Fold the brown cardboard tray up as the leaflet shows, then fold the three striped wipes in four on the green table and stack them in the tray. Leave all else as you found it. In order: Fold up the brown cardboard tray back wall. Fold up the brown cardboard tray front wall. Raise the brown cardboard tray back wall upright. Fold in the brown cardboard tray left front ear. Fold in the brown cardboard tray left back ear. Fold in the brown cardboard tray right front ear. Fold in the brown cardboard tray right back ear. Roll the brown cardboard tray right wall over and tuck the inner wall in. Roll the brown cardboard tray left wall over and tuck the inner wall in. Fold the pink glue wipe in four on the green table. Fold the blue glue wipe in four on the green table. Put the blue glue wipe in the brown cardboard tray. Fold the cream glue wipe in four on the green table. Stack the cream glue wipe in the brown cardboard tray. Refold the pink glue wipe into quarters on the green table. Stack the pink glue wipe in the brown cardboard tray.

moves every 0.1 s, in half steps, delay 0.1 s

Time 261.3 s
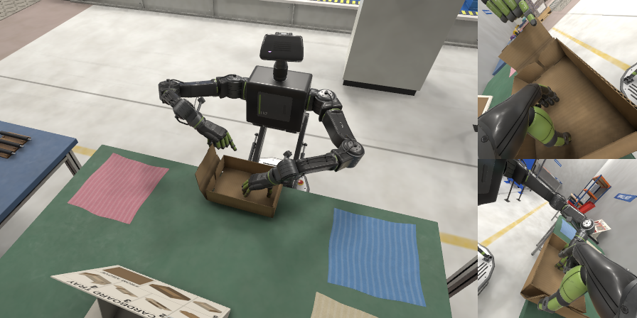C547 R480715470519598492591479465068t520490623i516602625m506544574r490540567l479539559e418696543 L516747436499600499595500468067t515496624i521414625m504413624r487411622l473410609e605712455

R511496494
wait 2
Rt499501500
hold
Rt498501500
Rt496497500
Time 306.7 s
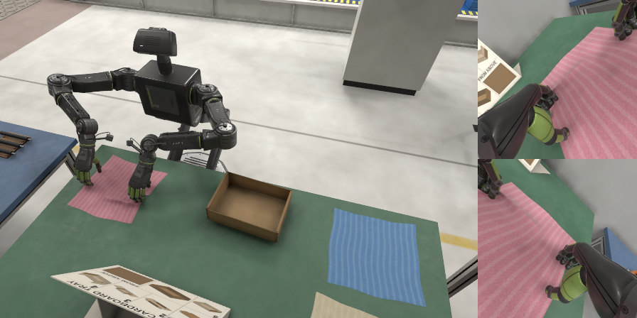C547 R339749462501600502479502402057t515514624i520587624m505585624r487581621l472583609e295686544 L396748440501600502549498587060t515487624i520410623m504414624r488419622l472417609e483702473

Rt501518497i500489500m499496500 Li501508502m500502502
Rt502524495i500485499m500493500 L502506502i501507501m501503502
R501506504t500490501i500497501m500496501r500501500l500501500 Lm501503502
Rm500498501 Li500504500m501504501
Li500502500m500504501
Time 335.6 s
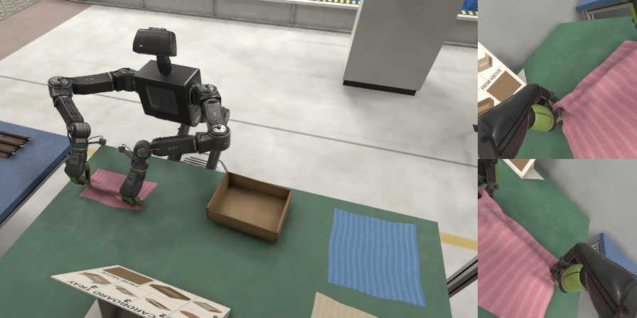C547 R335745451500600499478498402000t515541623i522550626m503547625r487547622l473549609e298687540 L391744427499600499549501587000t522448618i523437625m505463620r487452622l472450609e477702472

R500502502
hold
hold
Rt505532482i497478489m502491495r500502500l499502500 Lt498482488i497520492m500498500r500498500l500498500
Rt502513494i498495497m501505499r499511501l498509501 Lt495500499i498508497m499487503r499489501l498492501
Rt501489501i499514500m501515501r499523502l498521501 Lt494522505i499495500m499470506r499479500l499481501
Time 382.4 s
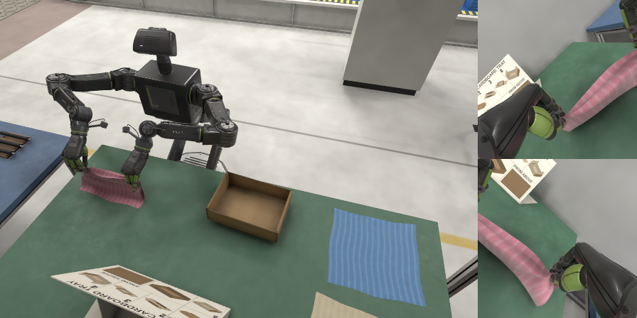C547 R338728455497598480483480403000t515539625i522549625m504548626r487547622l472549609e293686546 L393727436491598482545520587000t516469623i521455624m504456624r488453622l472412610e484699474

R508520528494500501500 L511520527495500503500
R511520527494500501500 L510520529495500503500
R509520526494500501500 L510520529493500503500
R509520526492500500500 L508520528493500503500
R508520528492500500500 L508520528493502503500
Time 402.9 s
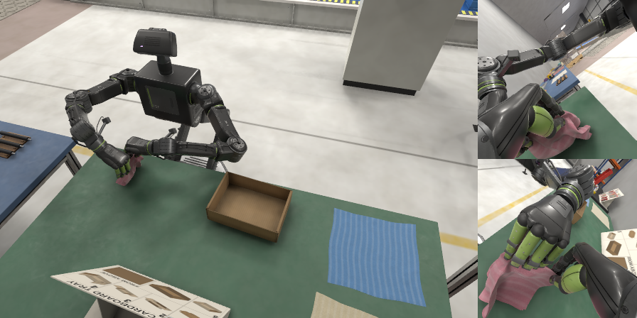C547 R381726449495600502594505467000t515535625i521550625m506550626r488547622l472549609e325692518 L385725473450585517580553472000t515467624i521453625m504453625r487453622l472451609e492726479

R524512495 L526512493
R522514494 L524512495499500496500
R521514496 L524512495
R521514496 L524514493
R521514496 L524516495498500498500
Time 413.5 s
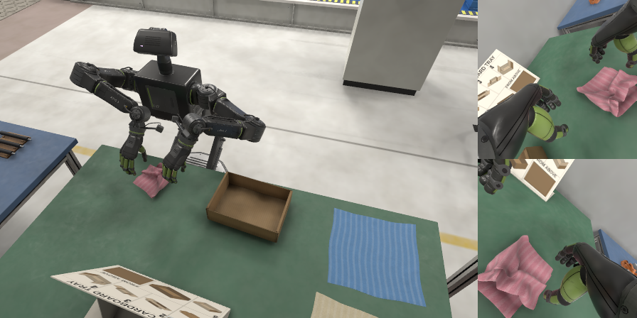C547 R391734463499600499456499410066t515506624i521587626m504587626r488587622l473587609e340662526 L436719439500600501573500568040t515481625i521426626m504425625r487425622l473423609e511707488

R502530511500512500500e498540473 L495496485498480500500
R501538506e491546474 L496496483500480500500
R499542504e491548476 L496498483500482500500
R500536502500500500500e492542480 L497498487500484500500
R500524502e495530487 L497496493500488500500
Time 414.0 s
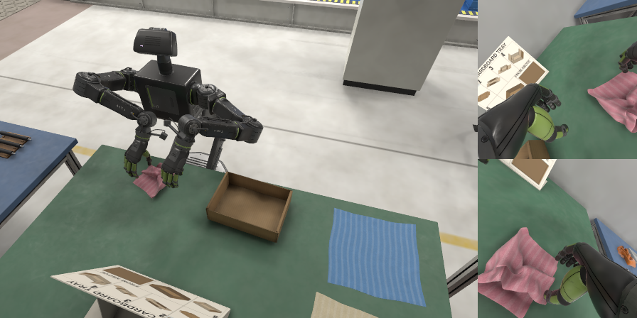C547 R391743465499600499447499416066t515506624i521587626m504588626r488587622l473587609e340672520 L435719434500600500560500580040t515481625i521426626m504425625r487425622l473423609e508706486

Re499516494 L498496498
R499502504 Le503496503
hold
L500496502498500500500
hold
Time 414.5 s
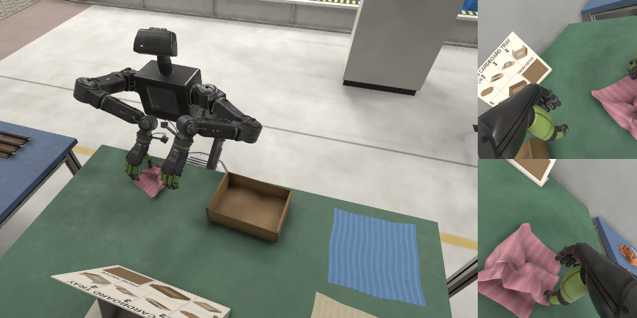C547 R392747465499600499446499416066t515506624i521587626m504588626r488587622l473587609e339675518 L435718432500600500555500583040t515481625i521426626m504425625r487425622l473423609e507705485

hold
R500500502 L497498503
R500502502
R500502502
R498502502 L500498502
R498504502
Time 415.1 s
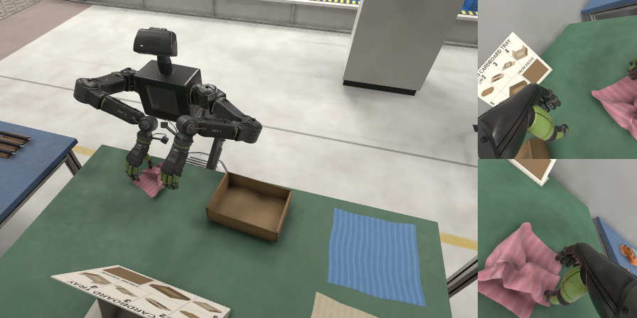C547 R392748465499600499446499416066t515506624i521587626m504588626r488587622l473587609e339676518 L435718432500600500555500583040t515481625i521426626m504425625r487425622l473423609e507705485

hold
R499500504
hold
hold
hold
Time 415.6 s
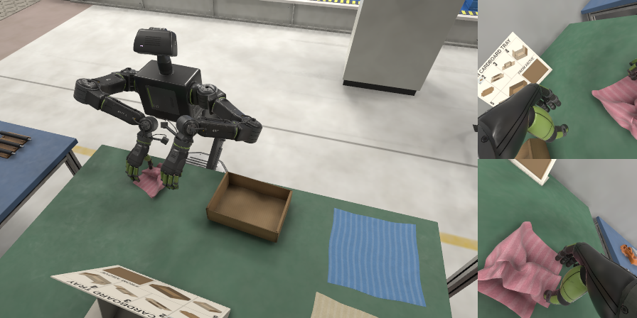C547 R392748465499600499446499416066t515506624i521587626m504588626r488587622l473587609e339676518 L435718432500600500555500583040t515481625i521426626m504425625r487425622l473423609e507705485

R500500502
hold
R500502502
hold
R495502503t499500501
R491502504
R484502507m500500499
R476502509500498500500t499501500r500497500
R469502510t500508500i500496500m500498500r500495500l500497500
R469502510t501517499i500492500m500495500
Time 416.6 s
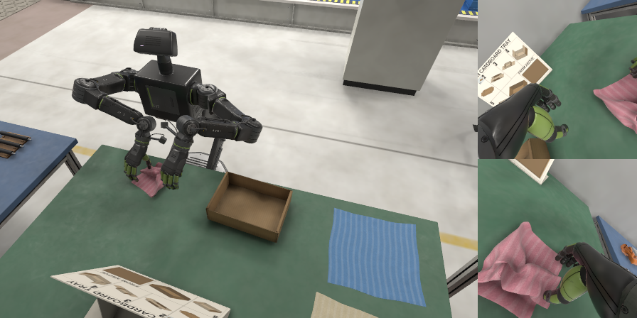C547 R389748466499600500447499415067t515505625i521587626m504587625r488587622l473587609e336676519 L435719432500600500555500583040t515481625i521426626m504425625r487425622l473423609e507705485

R471502510498498502500t501525497i499488499m500493499
R471502510t500518497m500493499r500496500l500496500
R471502510500498500500t500510498i500492499m500492500r500491500l500491500
R472500508500498500500t499501500i500495500m500493500r500489500l500489500
R471500510t499497501r500491500
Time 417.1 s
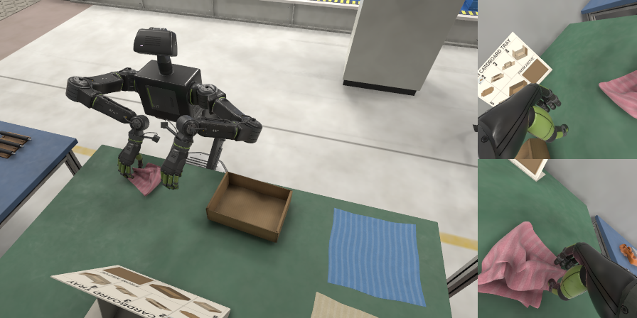C547 R382749468499600499448499414034t516528622i520575625m504579624r488579622l473581609e329676521 L435719432500600500555500583040t515481625i521426626m504425625r487425622l473423609e507705485

R471500510500498500500t499496501m500496500r500494500l500495500
R473500511500496500500t499496501r500496500l500496500
R471502510m500498501
R471502510t499497501r500498500
R471502510500498500500r500498500l500498500
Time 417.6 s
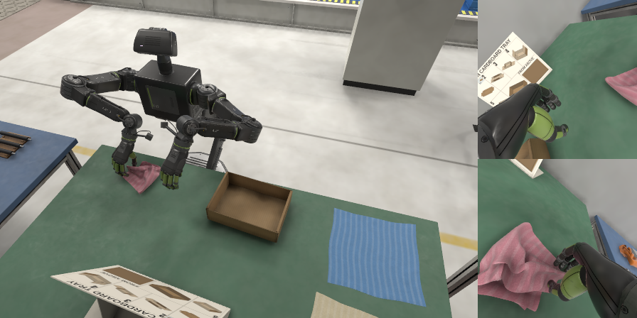C547 R374749470500600499450499413032t516525623i521572625m504572625r488568622l473570609e321676525 L435718432500600500555500583040t515481625i521426626m504425625r487425622l473423609e507705485

R472502508m500499500
R471502510500498500500
R471502510
R471502510500498500500
R471502510
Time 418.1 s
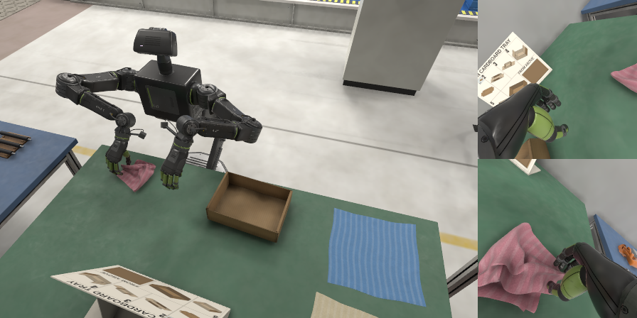C547 R367748472500600499452499412033t516523624i521572625m504571625r488566622l473569609e315676529 L435719432500600500555500583040t515481625i521426626m504425625r487425622l473423609e507705485

R473502511500498502500
R476502509500498502500
R480502508500498500500
R487502505
hold
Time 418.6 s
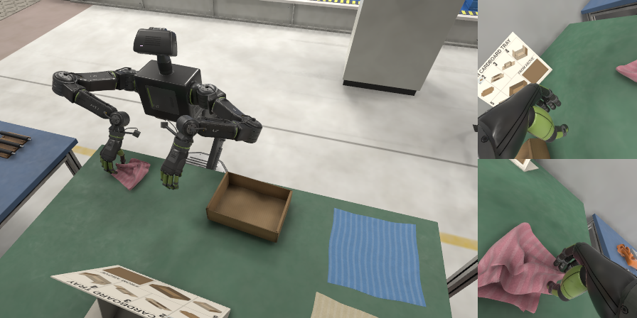C547 R361748474500600499453499412033t516523624i521572625m504571625r488566622l473569609e309677533 L435719432500600500555500583040t515481625i521426626m504425625r487425622l473423609e507705485

hold
Rt499499500
hold
L493498503t500501500i500499500m500499500r500499500l500499500
R497498503t499498500i500502500m500502500r500504500l499504500 L485498505500498498500
R497492503t499496500i500503500m500504500r500508500l500508500 L472498504502498498500
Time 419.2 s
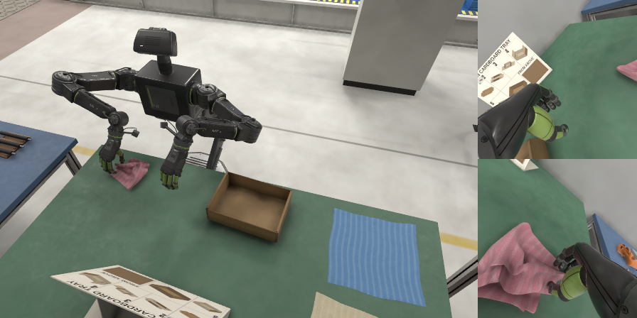C547 R360748474500600499454499411034t516523624i521572625m504571625r488567622l473569609e308677534 L434719432500600500555500584041t515481625i521425626m504425625r487425622l473423609e507705485

R500480502i500503500r500509500l500509500 L462498504502498498500
R500464502 L456498505502496498500
R500450502 L456498507502496498500
R496444501 L456498507
R493446496e501476516 L454498504502498498500
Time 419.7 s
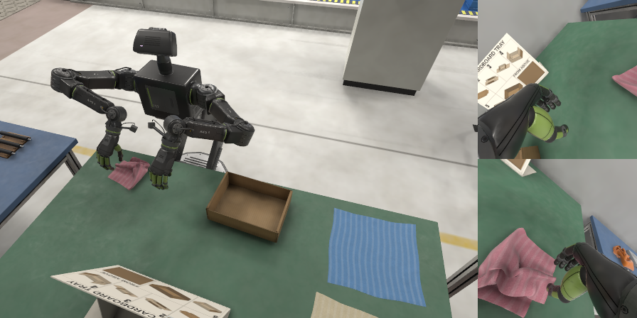C547 R360740474500600499454499411041t515519624i521575625m504575625r488576622l473578609e308674536 L424719433501600503553497585042t515482625i521425626m504424626r487424622l472423609e499704480

R484454490502496500500e494482519 L454498504502496498500
R471462483504492499500e486494519 L454498504502496498500
R462470477505490497500e480504518 L454498506502496498500
R459474473505490497500 L454498506
R457476472504490499500 L456500505500496498500
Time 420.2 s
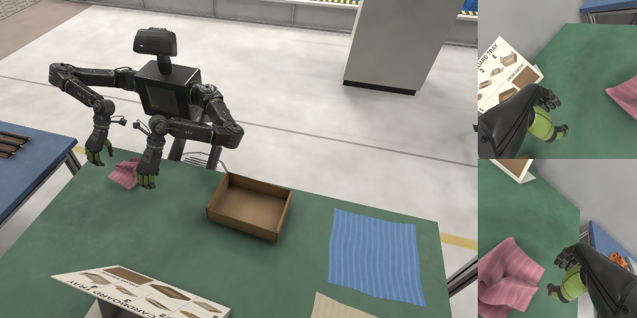C547 R353730470501600502459502409041t515519624i521575625m504575625r488576622l473578609e305671541 L411719434503600506550494587042t515482625i521425626m504424626r487424622l472423609e488703475

R457476472504490499500 L456500505502496498500
R457476472504490499500 L456498505502496498500
R455476472504490499500 L456498505502496498500
R457476472504490499500 L458498505
R459476473505490497500 L458500507502498498500e460488494
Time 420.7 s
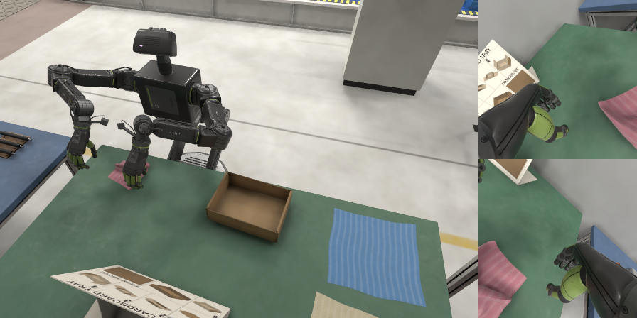C547 R341724462502600507468507406041t515519624i521575625m504575625r488576622l473578609e302674543 L399719435504600508547491588042t515482625i521425626m504424626r487424622l472423609e477701472

R462478476502490498500 L462500506502496498500
R471482482502492498500 L469498503
R482488488 L481498504
R493494496500498500500 L493498503500500500500
hold
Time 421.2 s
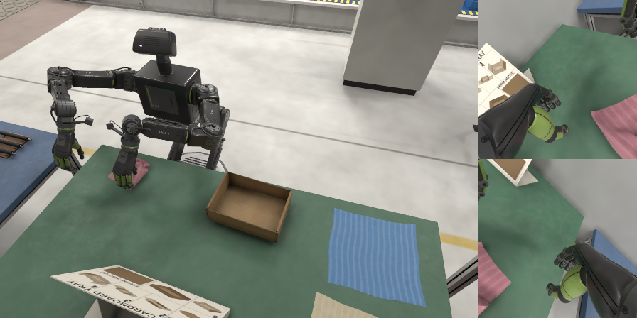C547 R333720456503599510474511404041t515519624i521575625m504575625r488576622l473578609e301676542 L391720436505599509545489589042t515482625i521425626m504424626r487424622l472423609e469699471

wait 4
R502498500 L502498500
hold
hold
L502498502
R502498502
hold
B500502500
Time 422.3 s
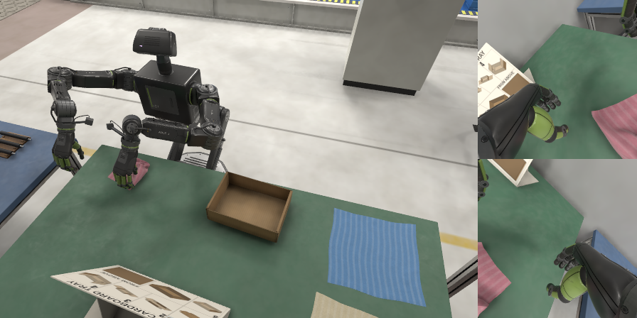C547 R333720456503599510475510404041t515519624i521575625m504575625r488576622l473578609e301676542 L391720435505599509545489589042t515482625i521425626m504424626r487424622l472423609e468699471

B499506500
B498511500
B497516501
B496521501
B495525501
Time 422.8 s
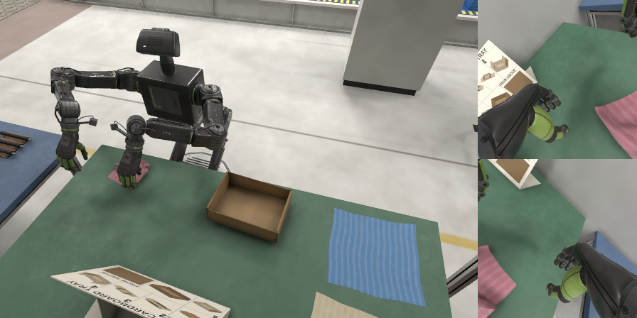C547 R339720455503599510475510404041t515519624i521575625m504575625r488576622l473578609e306676541 L397720434505599509545489589042t515482625i521425626m504424626r487424622l472423609e473699470

B495529501
B494533501
B493537501
B493540501
B492544502
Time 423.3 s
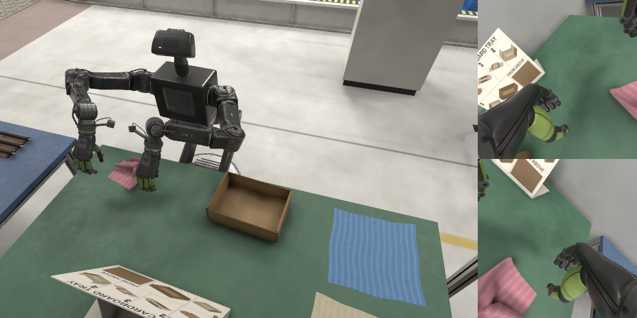C547 R357720452503599510475510404041t515519624i521575625m504575625r488576622l473578609e322676538 L415720431505599509544489589042t515482625i521425626m504424626r487424622l472423609e490699467

B491549502
B491551502
B490555502
B489558502
B489561502
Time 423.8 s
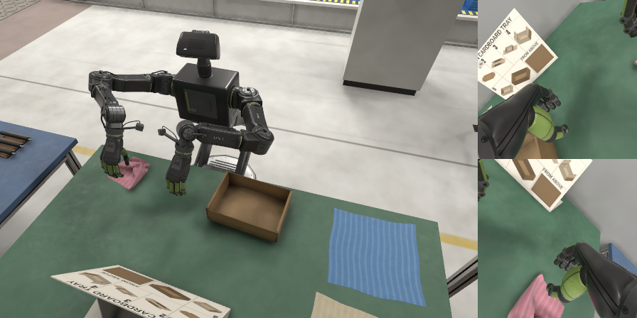C547 R386720446503599510476510403041t515519624i521575625m504575625r488576622l473578609e349676532 L444720426505599510544489589042t515482625i521425626m504424626r487424622l472423609e518699463

B489563502
B488565502
B488567502
B487569503
B487570503
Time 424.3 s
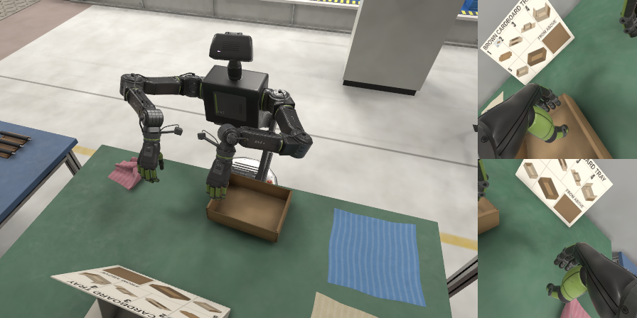C547 R422720439502599510477510403041t515519624i521575625m504575625r488576622l473578609e385676525 L481720420505599510543489590042t515482625i521425626m504424626r487424622l472423609e553699457

B487572503
B487573502
B486573502
B487573502
B487574503
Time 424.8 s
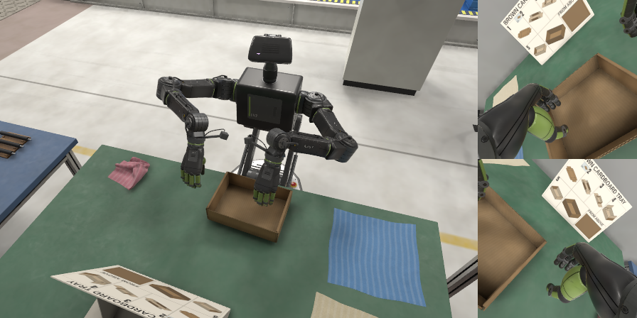C547 R463720432502599510478510403041t515519624i521575625m504575625r488576622l473578609e424676518 L522720413505599510542489590042t515482625i521425626m504424626r487424622l472423609e594699451

B487573503
B486572503
B487572502
B487569502
B487569503
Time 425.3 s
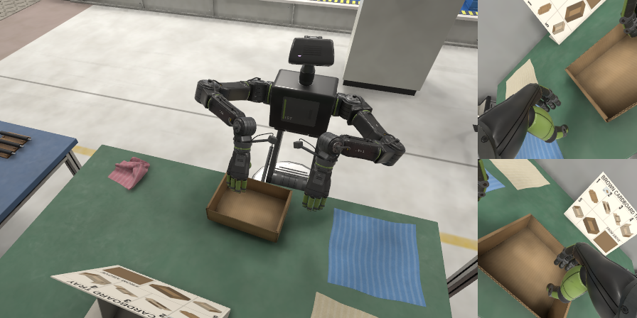C547 R504720426502599510479510403041t515519624i521575625m504575625r488576622l473578609e465676511 L563720407505599510541489591042t515482625i521425626m504424626r487424622l472423609e635699446

B488566503
B488566502
B489563502
B489560502
B489558502
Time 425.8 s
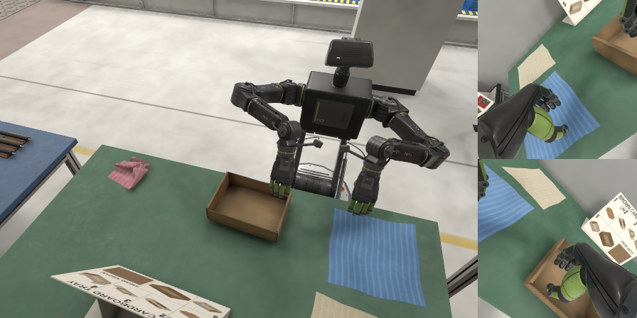C547 R542720420502599510479510403041t515519624i521575625m504575625r488576622l473578609e502676505 L601720402504599510540489591042t515482625i521425626m504424626r487424622l472423609e672699441

B490555502
B491551502
B491549502
B492545501
B493541501
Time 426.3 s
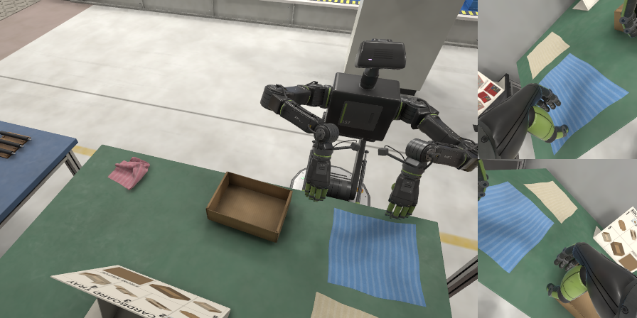C547 R571720415502599510480510403041t515519624i521575625m504575625r488576622l473578609e532676500 L630720398504599510540489591042t515482625i521425626m504424626r487424622l472423609e703699438

B493537501
B494533502
B495529501
B496524501
B496520501
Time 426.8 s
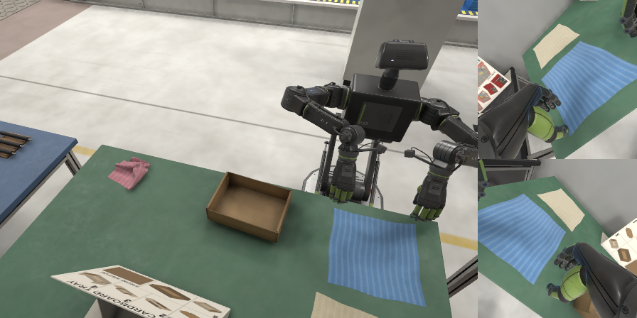C547 R591720413502599510481510402041t515519624i521575625m504575625r488576622l473578609e552676497 L650720395504599510539489591042t515482625i521425626m504424626r487424622l472423609e723699435

B497516501
B498511500
B499506500
hold
hold
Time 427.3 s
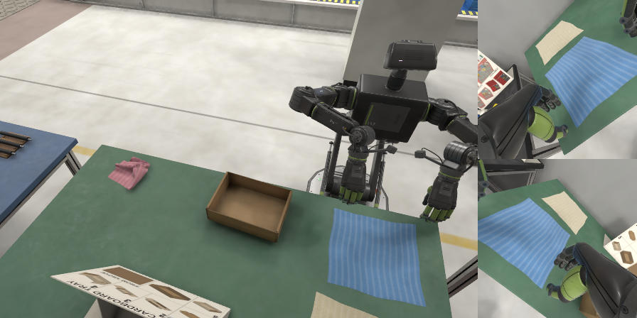C547 R597720412502599510481510402041t515519624i521575625m504575625r488576622l473578609e559676496 L657720395504599510539489591042t515482625i521425626m504424626r487424622l472423609e731699435

hold
hold
hold
R502510502 L500510502
R500526500 L498526502
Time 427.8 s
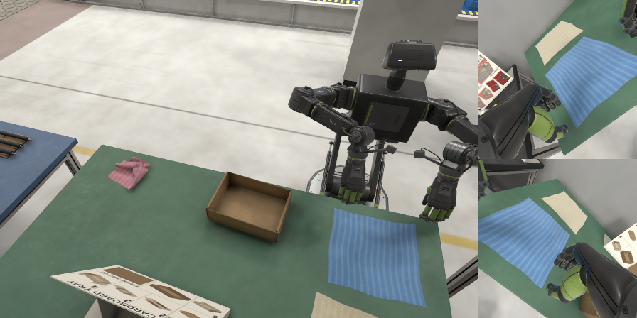C547 R597720412502599510481510402041t515519624i521575625m504575625r488576622l473578609e559676496 L656720395504599510539489591042t515482625i521425626m504424626r487424622l472423609e731699435

R498544500500502500500 L495544503500502500500
R498556500 L495552503
R498560500 L495558503
R498560500500502500500 L495560503
R500560500e497520493 L493560503500502502500
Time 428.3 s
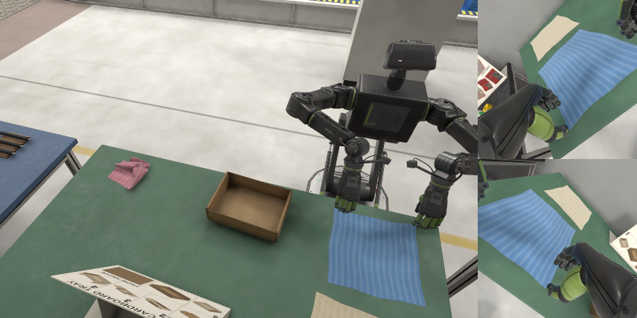C547 R596734411502599510480510403041t515519624i521575625m504575625r488576622l473578609e557681494 L655734395505599510540489591042t515482625i521425626m504424626r487424622l472423609e732706434

R500558500 L495556503
R500546500 L498544502
R498532502500502500500 L498532502
R500516502 L497516503
hold
